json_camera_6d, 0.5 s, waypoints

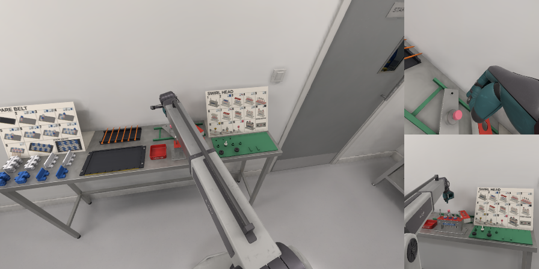R -221 -118 1077, -2 70 72, -25 -70 67, 0, tips 21 45 80, 18 50 119, 6 37 88, -9 31 78, -19 32 71. Base. Head -12 43. Camera 786, 0 -73 -68
{"arm": {"position": [-0.221, -0.118, 1.077], "rotation": [-0.969, 0.164, -0.186, -0.247, -0.699, 0.671], "gripper": 0.000, "thumb": [0.021, 0.045, 0.080], "index": [0.018, 0.050, 0.119], "middle": [0.006, 0.037, 0.088], "ring": [-0.009, 0.031, 0.078], "little": [-0.019, 0.032, 0.071]}, "base": [0.000, 0.000, 0.000], "head": [-0.210, 0.750]}

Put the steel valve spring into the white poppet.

{"arm": {"position": [-0.221, -0.118, 1.077], "rotation": [-0.969, 0.164, -0.186, -0.247, -0.699, 0.671], "gripper": 0.089, "thumb": [0.016, -0.008, 0.122], "index": [0.020, 0.102, 0.119], "middle": [0.003, 0.097, 0.123], "ring": [-0.013, 0.092, 0.122], "little": [-0.028, 0.082, 0.104]}, "base": [0.000, 0.000, 0.000], "head": [-0.209, 0.750]}
